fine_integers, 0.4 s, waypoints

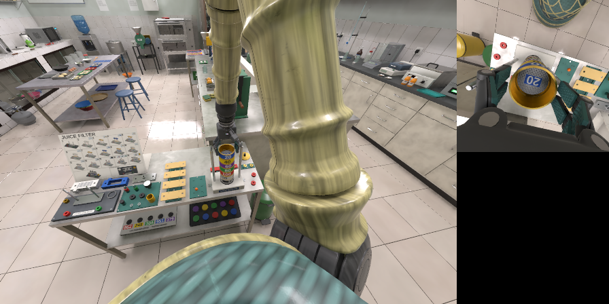R 536 -407 287, -1 0 -100, 50 87 0, 87. Base. Head -41 44. Camera 113 -54 802, 55 -47 -70, -65 -76 0
53564,-40739,28668,-8106,-30247,29,8656,0,0,0,-7105,7678

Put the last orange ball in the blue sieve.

51758,-38808,32262,-8112,-30251,12,6933,-3,1,-1,-7104,7678
